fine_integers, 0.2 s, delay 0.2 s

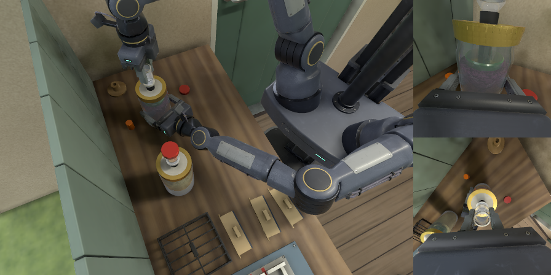R 456 -426 230, 0 0 -100, -85 -52 0, 32. L 456 -432 71, 8 -98 -19, -100 -9 0, 91. Base. Camera 662 9 764, -32 -31 -90, -72 70 1
45614,-42620,22988,-27399,15306,44,3208,45621,-43161,7070,14208,-13022,11668,9111,0,0,0

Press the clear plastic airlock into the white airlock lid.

45545,-42634,23302,-27395,15304,-68,4808,45622,-43187,7063,14168,-13040,11699,8114,2,4,1
